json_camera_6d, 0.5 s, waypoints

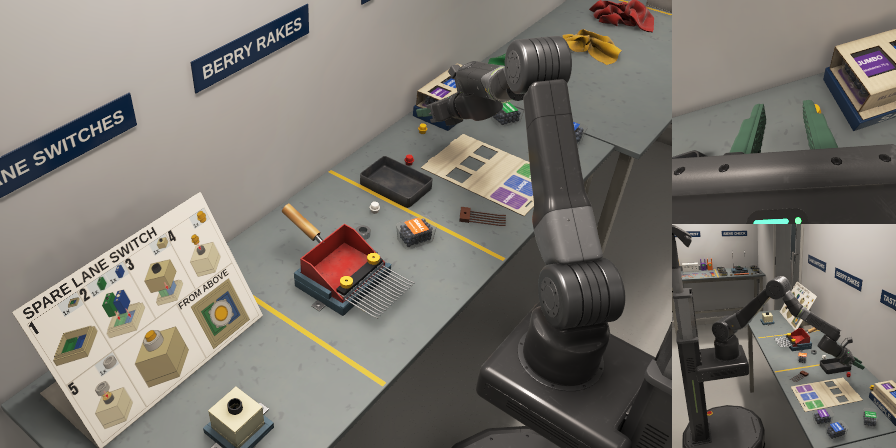R 245 -304 1953, -49 -5 87, 82 -38 44, 38. Base. Camera 1183, 0 -75 -66
{"arm": {"position": [0.245, -0.304, 1.953], "rotation": [-0.305, -0.925, -0.228, 0.817, -0.377, 0.436], "gripper": 0.038}, "base": [0.000, 0.000, 0.000]}

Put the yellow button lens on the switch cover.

{"arm": {"position": [0.264, -0.311, 2.018], "rotation": [-0.261, -0.938, -0.227, 0.866, -0.332, 0.375], "gripper": 0.038}, "base": [0.000, 0.000, 0.000]}
